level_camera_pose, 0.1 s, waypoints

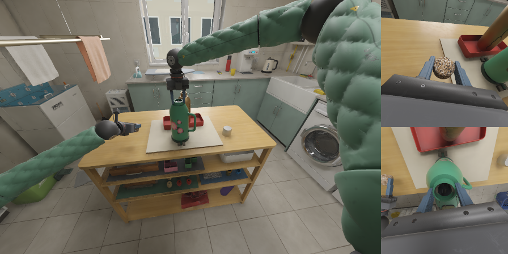R -67 294 663, 0 100 1, 97 0 24, 51. L -334 438 633, 17 47 87, 98 0 -19, 46. Base. Head -8 35. Camera 571, 0 58 81, 100 0 0
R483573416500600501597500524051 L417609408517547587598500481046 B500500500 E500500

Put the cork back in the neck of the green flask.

R483574416500600500597500476042 L419597406526547584596500471036
